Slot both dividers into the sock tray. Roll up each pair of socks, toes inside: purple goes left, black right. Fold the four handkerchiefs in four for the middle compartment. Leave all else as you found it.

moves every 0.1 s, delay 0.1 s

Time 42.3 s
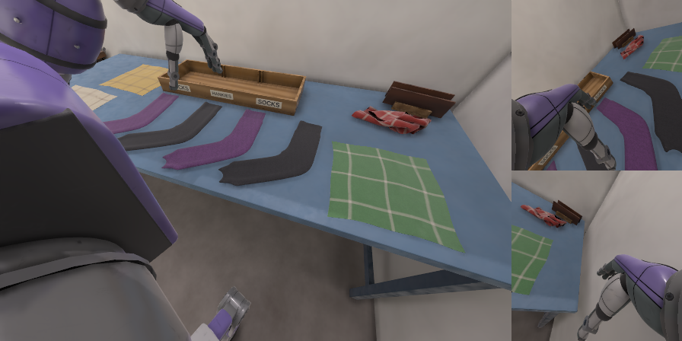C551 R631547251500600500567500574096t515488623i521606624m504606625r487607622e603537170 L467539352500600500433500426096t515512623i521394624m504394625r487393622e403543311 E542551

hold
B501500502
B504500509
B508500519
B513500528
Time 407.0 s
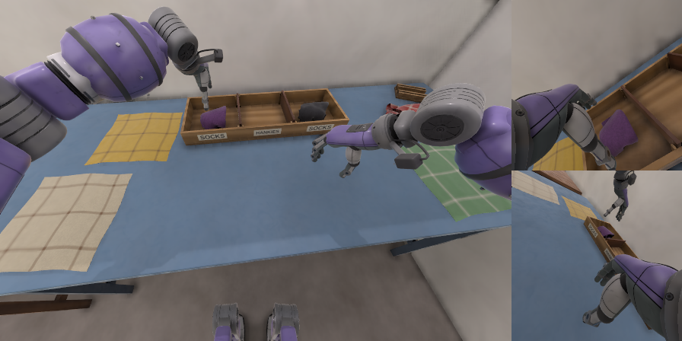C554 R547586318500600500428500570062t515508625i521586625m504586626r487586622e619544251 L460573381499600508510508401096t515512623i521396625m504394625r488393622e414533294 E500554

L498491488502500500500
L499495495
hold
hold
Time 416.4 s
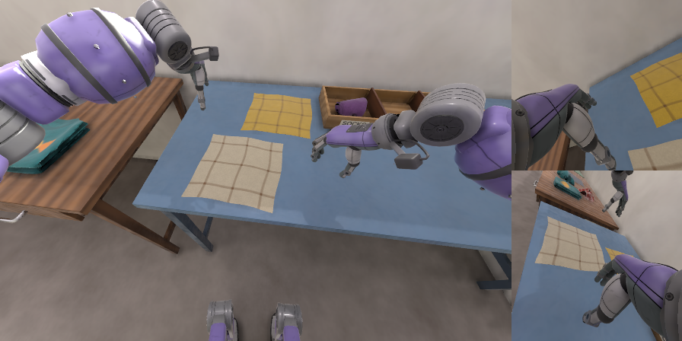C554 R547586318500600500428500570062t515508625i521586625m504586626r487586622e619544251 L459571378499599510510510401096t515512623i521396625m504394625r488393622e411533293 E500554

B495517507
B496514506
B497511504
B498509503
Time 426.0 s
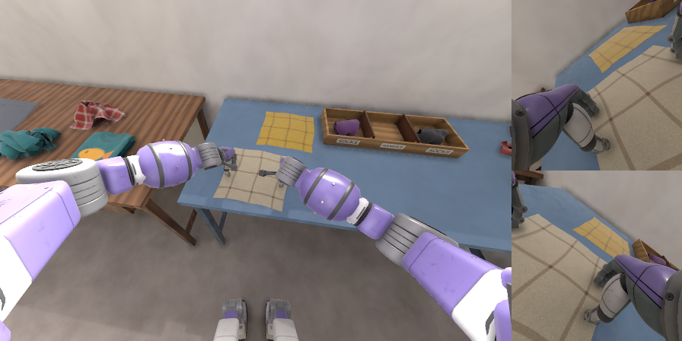C554 R527644347500600502523498597054t515512624i521582625m504582626r487582622e576587270 L473644360501600502477502403054t515488625i521418625m504419625r488418622e417565289 E500554

R500503500t500503500i500497500m500497500r500497500 L500503500t500498500i500503500m500503500r500503500
R500502500t500504500i500498500m500498500 Lt500496500i500502500m500501500
Rt501513499i500493499m500496499r500494500 Lt500487498i500507499m500503499r500506500
R500502500t500502500i500499500m500499500r500498500 L499502500t501478497i500511499m500506499r500505500
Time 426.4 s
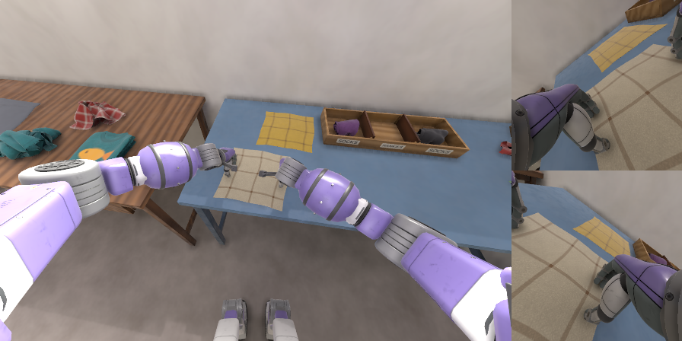C554 R527645347500600502523498597050t515514624i521579625m504579626r487580622e576587270 L473645360501600502477502403051t515486625i521421625m504420625r488420622e417565289 E500554

R500503500 Lt502476495i500513498m500508498r500506500
Rt500496500r500502500 L500502500t500509502i500496501m500499501r500498500
Rt500496501r500501500 Lt499518502
R500504499t500495501 Li501490501m500494501
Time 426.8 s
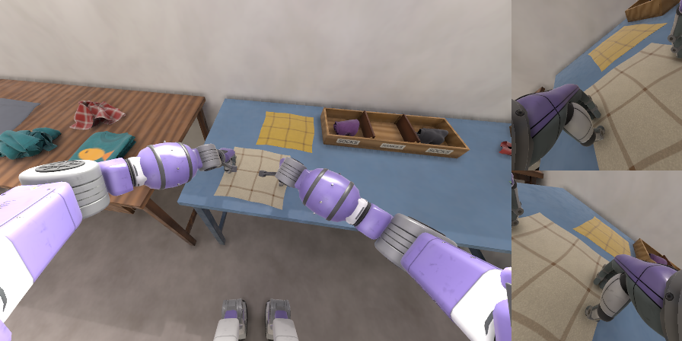C554 R527645348500600502523498597046t515518624i521578625m504579626r487579622e575587270 L473645361501600503477503403030t516471623i521428625m504425625r488424622e417565289 E500554

Lt499513501m500498500
R500504499t500495500 Lt499510501i500499500
Rt500499500i500497500m500497500r500497500 L500503500t500503501i500503500m500503500r500503500
Rt500503500i500498500m500498500r500494500 Lt500494500m500501500r500505500
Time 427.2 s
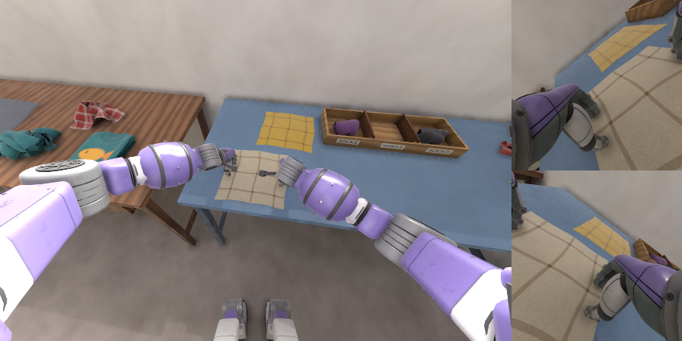C554 R527645348500600502523498597046t515517624i521578625m504579626r487579622e575587270 L473645361501600502477502403048t515484624i521421625m504422625r488422622e417565289 E500554

R500503499t501513498i500493499m500496499 Lt501483498i500508499m500504499
Rt502523495i500488498m500494498r500496500 Lt502474494i499512498m500506498r500503500
Rt502524494i500487497m500492498r500497500 L499502501t502478495m500506499r500503500
Rt501517495i500489498m500492499r500496500 Lt501487497i500507499m500506500r500505500
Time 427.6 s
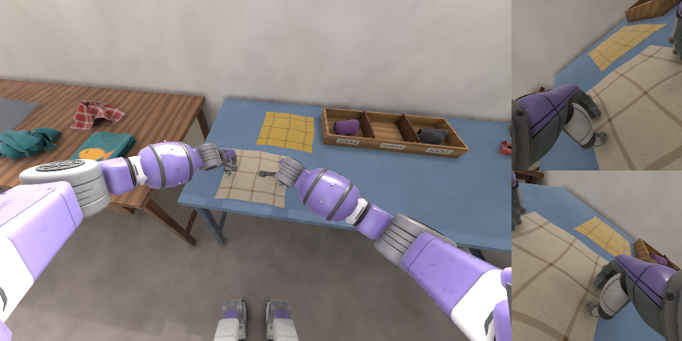C554 R527645347500600502523498597028t516529622i521571624m504574624r487573622e575588270 L473645360501600502477502403028t515471622i521430624m504426624r488426622e417565289 E500554

R500502500t500504500i500496500r500495500 L500501500t499517504i501493502m500499502r499500500
Rt499495503i500500501r500494500 L500502499r500498500
R500502499t499492504m500499501r500494500 Lm500496502
R500503500t499493503i500502501 Lt499510502r500499500
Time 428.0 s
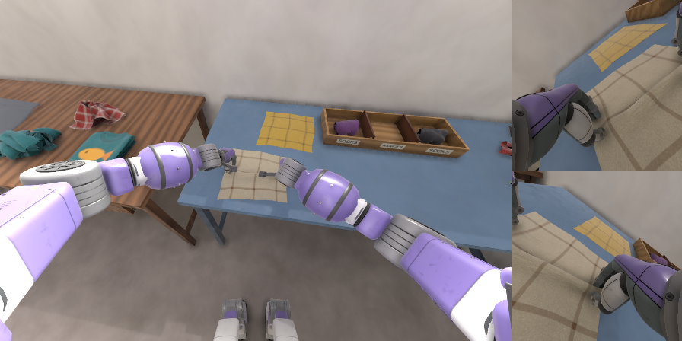C554 R527645348500600502523498597009t516540621i521562623m504566623r487566622e575588270 L473645361501600503477503403026t515471623i521430625m504429625r488427622e417565289 E500554

R500504500t500495502i500503501m500499501r500497500 Lt499511502i500496500
Rt500494502r500498500 L500504499t500512502m500496501
R500504499i500503501m500500501 Lt500506501i500502500m500501500r500503500
Rt500492502i500503501m500501501r500501500 L499504499t501496500i500505500m500502500r500506500
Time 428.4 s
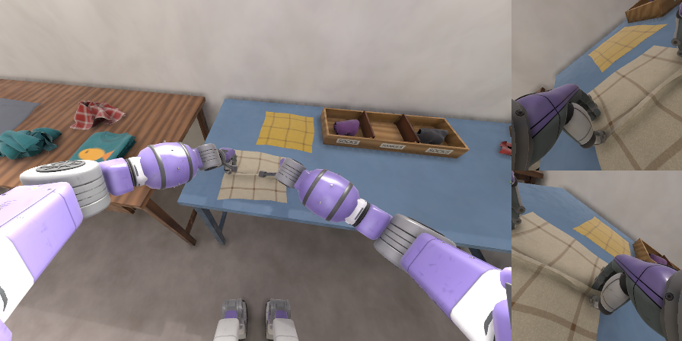C554 R527645348500600503523497597011t516538622i521563624m504565624r487562622e575588270 L473645361501600503477503403031t515474623i521426625m504428625r487427622e417565289 E500554

R500503499t499489502i500505501m500503501r500505500 L499503499t501486497i499510499m500506499
Rt499488502i500506501m500504501r500508500 Lt502477493i499513497m500507498
Rt499488502i500505501m500504501 Lt502482494m500507498r500503500
Rt500489502i500504501m500503501 Lt499515503i501494501m500497501r500497500
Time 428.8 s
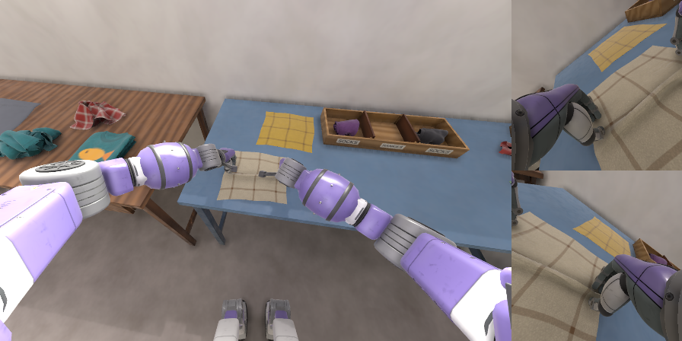C554 R527645348500600502523498597020t515532623i521567625m504568625r487568622e575588270 L473645360501600502477503403005t516457619i520438623m504435624r487433622e417565289 E500554

Rt500489502m500503501 Lt498521506i501489503m500493502
R500500500500500500500t500489502i501503501 Li501488503m500492503
Rt500490502 Lt499509502i500491502m500494502r500499500
Rt500493501i501500500m499500500 Lt500509502
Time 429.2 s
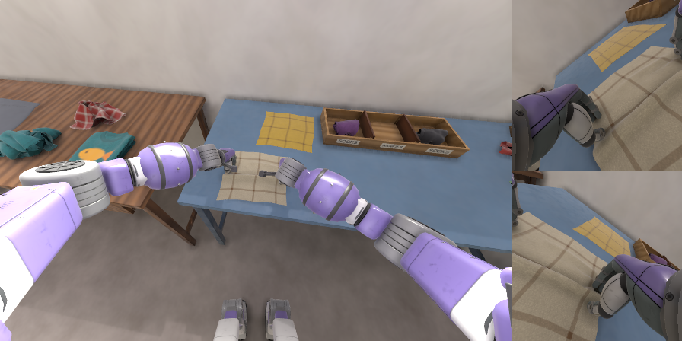C554 R527645348500600502523498597031t515525624i521570626m504570626r487570622e575588270 L473645361501600503477503403023t515469623i521432625m504431625r487430622e417565289 E500554

Ri500499500m500499500 Lt500509502
R500502500 Lt500509502
Rt500498501i499499500 Lt500510502
Rt500499501 Li500501500m500499501
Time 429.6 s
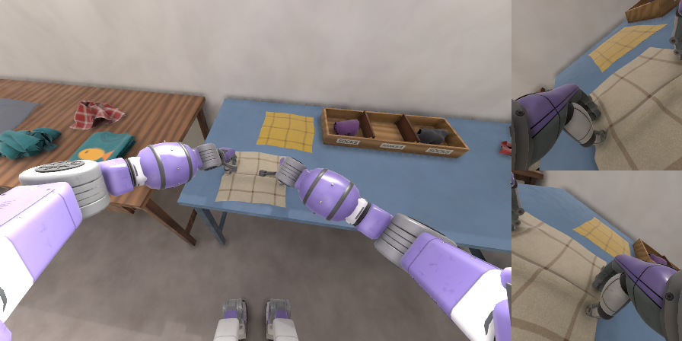C554 R527645348500600502523498597035t515520625i521570626m504570626r487570622e575587270 L473645361501600503477503403031t515473624i521426626m504428626r487430622e417565289 E500554

Rt500500501 Lt500509501i500504499
Rt500501500 Li500505499m500502500
Lm500502499
Rt500502499
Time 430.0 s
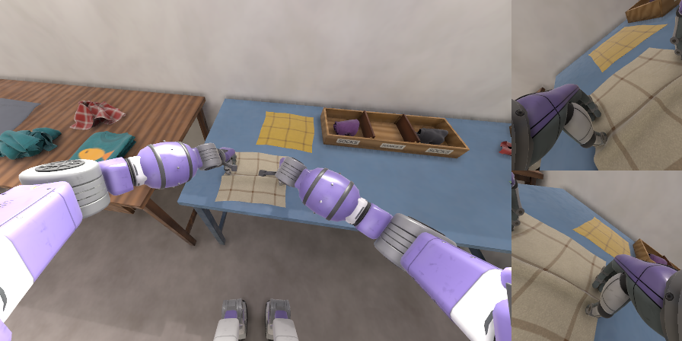C554 R527645348500600502523498597034t515521625i521570626m504570626r487570622e575587270 L473645361501600503477503403032t515476624i521430625m504429626r487430622e417565289 E500554

Lm500501499
Rt501503499 L499503499
L499499499t500505501
Rt501503500 L499494499t500507500i500497500m500497500r500498500
Rt501503500 L500490499t500504500
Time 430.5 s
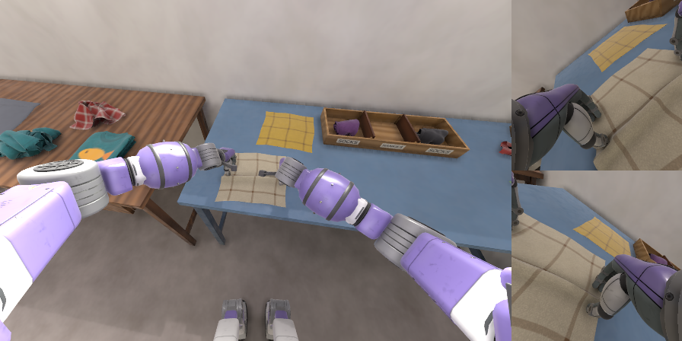C554 R527645348500600502523498597032t515523624i521570626m504570626r487570622e575588270 L473644360501600502477502403037t515482625i521430625m504430625r487430622e416565289 E500554

L500488497500499500500t500498499r500498500
L500492496500498500500t500499499i500496500m500496500r500495500
L499497496500497500500t500498500i500497500m500497500r500497500
L499499495499497500500t500505500i500493500m500493500r500493500
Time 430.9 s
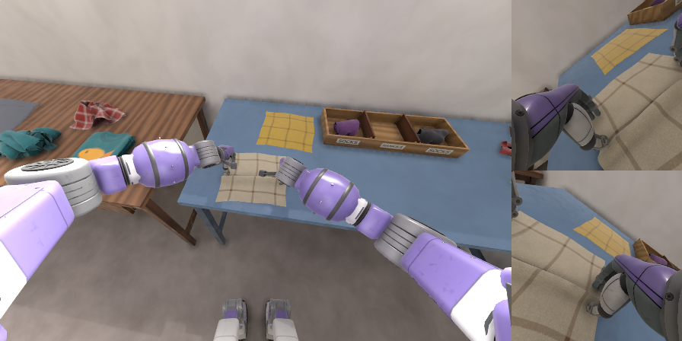C554 R527645348500600502523498597030t515524624i521570626m504570626r487570622e575588270 L473640359501600503479503402041t515482624i521426625m504426625r487426622e414563289 E500554

L499500494t500501500i500498500m500498500r500498500
L500500495500498500500t500505500i500495500m500495500r500494500
L499500497
Rt500501500 L500500499
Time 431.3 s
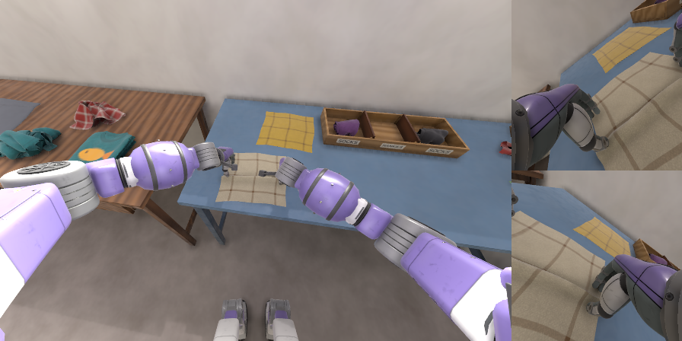C554 R527645348500600502523498597030t515525624i521570626m504570626r487570622e575588270 L472640357501600502483502402051t515486624i521420625m504420625r487419622e413564287 E500554

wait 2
Rt500500499
hold
R500503500
R500503500
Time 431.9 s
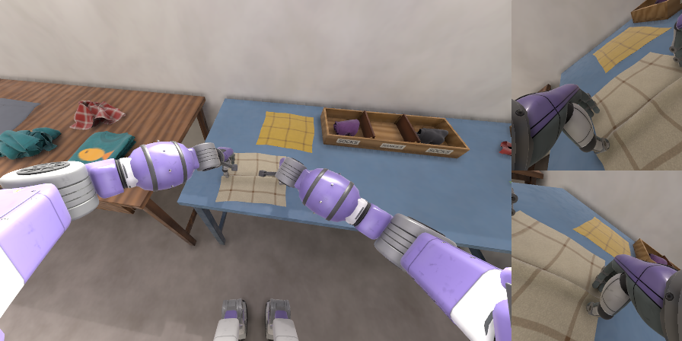C554 R527645348500600502523498597030t515524624i521570626m504570625r487570622e575588270 L472640357501600502483502402053t515487624i521419625m504419625r487418622e413564287 E500554

R500503500t500500501
R500504500i500501500
Rt500499501i500498500m500498500r500498500
Rt500501500i500497499m500499499r500496500
Rt501511498i500492498m500496499r500493500
Rt502521494i500488496m500494498
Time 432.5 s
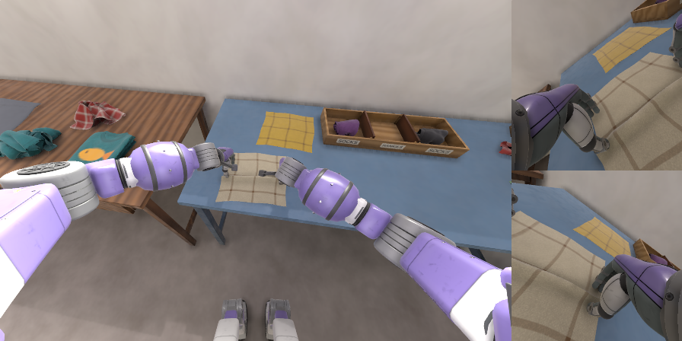C554 R527645348500600502523498597028t515525624i521567625m504568625r487567622e575588270 L472640357501600502483502402053t515487624i521419625m504419625r487418622e413564287 E500554

R501503500t503524492i500487496m500493498
Rt502514496i500492498r500497500
R500501500t500500501i500499501m500498501r500497500
R500502500t499495502i500500501m500500501r500497500
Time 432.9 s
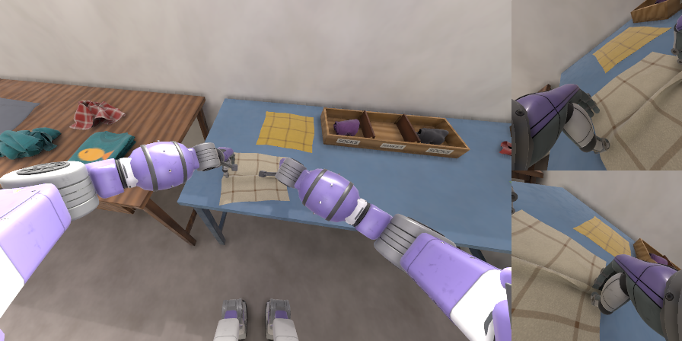C554 R527646348500600502523498597001t516543619i521557622m504561623r487562622e575588270 L472640356501600502483502402053t515487624i521419625m504419625r487418622e413564287 E500554

R500503500t499494502i500501501r500497500
R500504499t499494502i500502501m500501501r500497500
R500504499t500495503i500503502m500501502
Rt500494503m500502502
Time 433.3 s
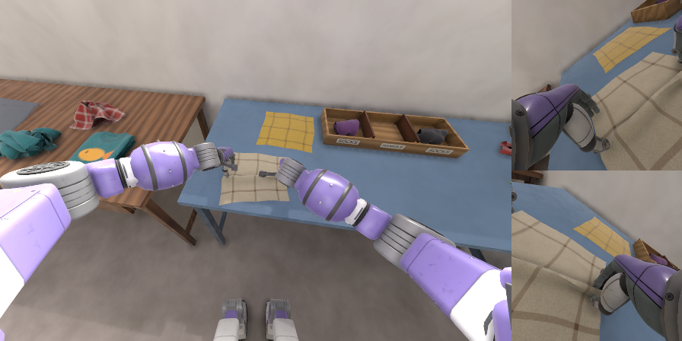C554 R527646348500600503523497597004t516539621i521556623m504560623r487558622e575588270 L472640357501600502483502402053t515487624i521419625m504419625r487418622e413564287 E500554

Rt500494502i500504501
R500505499t500493502i500504501r500501500
Rt500492502i500506501m500503501r500505500
R500504499t499491502i500506501m500504501r500507500
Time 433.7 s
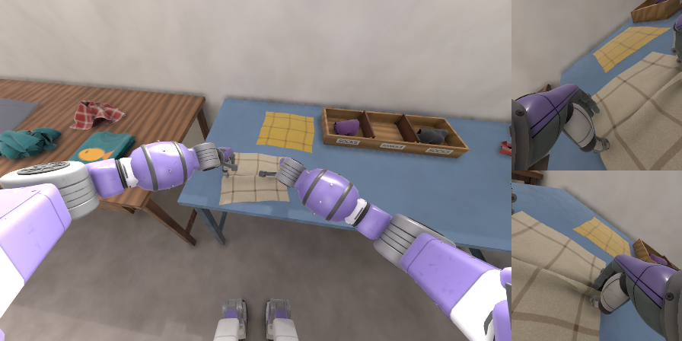C554 R527645348500600503523497597006t515538622i521558624m504560624r487558622e575588270 L472640357501600502483502402053t515487624i521419625m504419625r487418622e413564287 E500554

Rt499491502i500506501m500504501r500506500
R500504499t500490502i500505501m500504501
Rt500494502i500502501m500501501r500499500
Rt500501500i500499500r500495500
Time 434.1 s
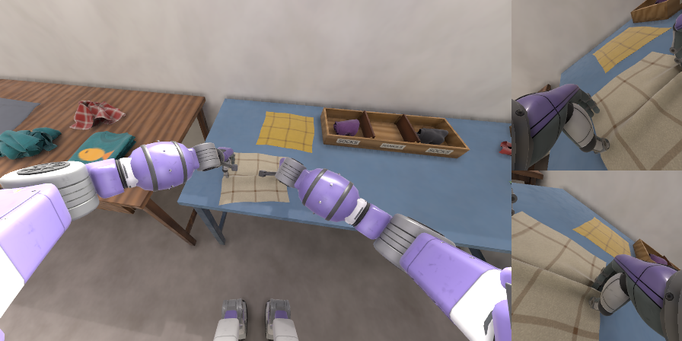C554 R527645348500600503523497597014t515534623i521563625m504564624r487565622e575588270 L472640357501600502483502402053t515487624i521419625m504419625r487418622e413564287 E500554

Rt501512497i500493498m500497499
R500504499t502520493i500488496m500494498
R500503499t502519493i500489496
Rm500496499r500499500
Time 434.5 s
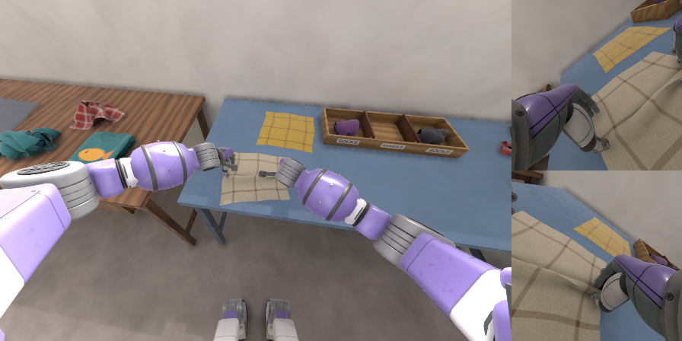C554 R527645348500600503523497597000t516545620i521558623m504559623r487560622e575588270 L472640357501600502483502402053t515487624i521419625m504419625r487418622e413564287 E500554

R500503499i499491497r500498500
Rt502512495m500497499
Rr500498500
R500504500i500490497m500497500 L500501500
hold
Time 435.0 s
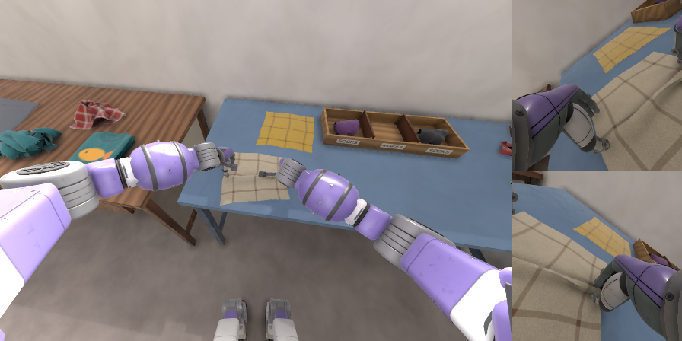C554 R527645348500600503523497597000t516545621i521558624m504557623r487557622e575588270 L472640357500600502483502402053t515487624i521419625m504419625r487418622e413564287 E500554

Rt502513494m500497499r500499500
Rt502514494i499489496m500496499r500498500
R500504499
hold
Ri500488496
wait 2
R500503499t502515494
Rr500499500
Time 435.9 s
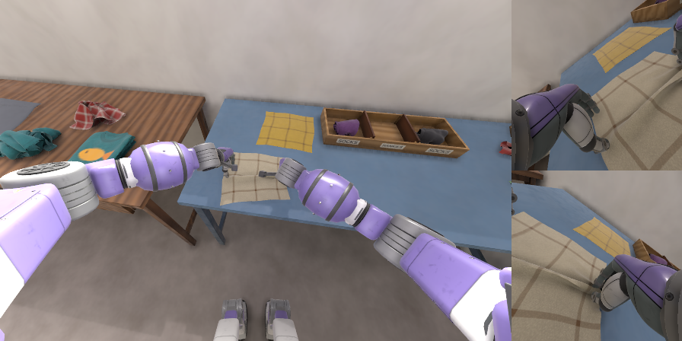C554 R527645348500600503523497597000t515545621i521558624m504556624r487555622e575588270 L472640357501600502483502402053t515487624i521419625m504419625r487418622e413564287 E500554

Ri499488496m500496499
Rt503515493i499487496m500495498
R500504500r500499500
Rt503516493
Ri499487495r500499500 Lt500499500i500501500m500501500r500502500
Rm501495498 L500501499500499500500
Rt503517492 L501502498500498500500t500497500i500502500
L502503496500496500500t500497500r500503500
